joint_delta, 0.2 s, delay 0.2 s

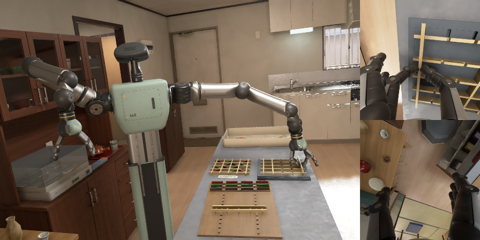R joints -23 134 30 120 -68 34 57, 445 -326 357, 0 0 -100, 0 100 0, 126, tips 0 -75 145, 23 74 147, 0 74 147, -23 74 147. L joints 74 84 -108 51 -55 16 125, 327 807 57, 6 9 -99, -48 -87 -11, 0, tips 0 9 144, 23 -77 145, 0 -8 146, -23 -78 145. Torso joints 831. Base. Camera 1659 -128 687, -96 20 -20, 23 97 -11

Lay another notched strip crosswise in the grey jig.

L490493497495507503505500t500481490i500499500m500528483r500499499 B500500500
